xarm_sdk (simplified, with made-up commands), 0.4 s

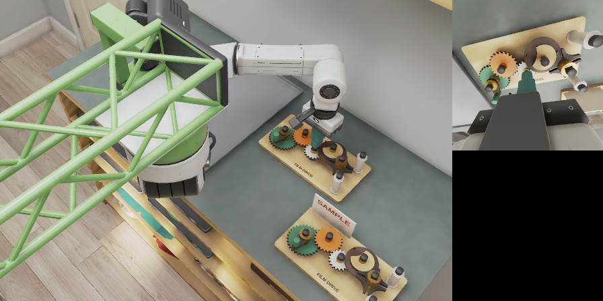R 769 -36 903, 0 0 -100, -3 -100 0, 0. Base. Camera 50 -431 1916, 42 43 -80, 70 -71 -2
arm.set_servo_cartesian([768.5, -36.4, 903.1, 179.7, 0.2, -1.9])
arm.set_gripper_position(0)
base.move(0.0, 0.0, 0.0)

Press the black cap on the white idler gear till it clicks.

arm.set_servo_cartesian([767.7, -34.9, 885.6, 179.8, 0.2, -1.9])
base.move(0.1, 0.0, 0.0)
